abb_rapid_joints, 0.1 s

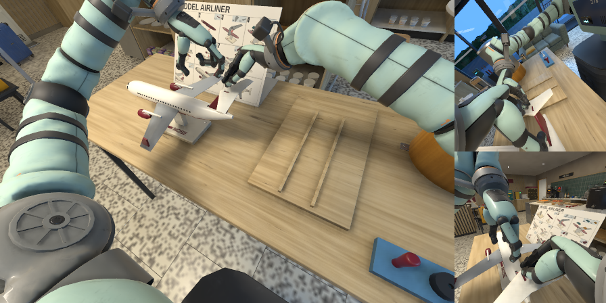R joints 102 12 -59 65 110 -53 59, 488 272 229, -47 57 -68, 77 64 0, 0, tips 11 34 103, 18 40 105, 3 41 105. L joints 60 78 -12 95 161 -124 13, 458 316 250, -15 -1 -99, -29 96 3, 39, tips 12 -4 96, 13 -75 97, 5 -36 62. Torso joints 181. Base. Head 32 42. Camera 170 48 471, 48 39 -79, 52 -85 -11
T_ROB_R: MoveAbsJ [102.0,11.5,-59.0,64.8,109.7,-53.3,59.1], vmax, fine, tool0;
T_ROB_R: g_MoveTo 0.0;
T_ROB_R: Set_thumb [10.9,33.7,103.4];
T_ROB_R: Set_index [18.4,40.0,104.8];
T_ROB_R: Set_middle [3.2,40.8,104.6];
T_ROB_L: MoveAbsJ [60.2,77.6,-12.1,94.9,161.4,-124.0,12.9], vmax, fine, tool0;
T_ROB_L: g_MoveTo 39.1;
T_ROB_L: Set_thumb [12.4,-4.1,96.2];
T_ROB_L: Set_index [12.8,-75.0,96.9];
T_ROB_L: Set_middle [5.2,-36.5,62.4];
Set_torso [181.3];
Set_base [0.0,0.0,0.0];
Set_head [32.0,42.0];

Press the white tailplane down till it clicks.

T_ROB_R: MoveAbsJ [101.2,11.0,-59.7,65.3,108.3,-52.0,59.4], vmax, fine, tool0;
T_ROB_R: Set_thumb [11.4,35.7,102.5];
T_ROB_R: Set_index [18.9,41.1,104.8];
T_ROB_R: Set_middle [3.9,40.4,104.5];
T_ROB_L: MoveAbsJ [60.2,77.5,-12.1,94.9,161.4,-124.0,13.0], vmax, fine, tool0;
T_ROB_L: g_MoveTo 38.8;
T_ROB_L: Set_thumb [12.3,-4.0,96.2];
T_ROB_L: Set_index [12.8,-75.2,96.9];
T_ROB_L: Set_middle [5.2,-36.4,62.2];
Set_base [-0.1,0.0,0.0];
Set_head [31.8,42.0];
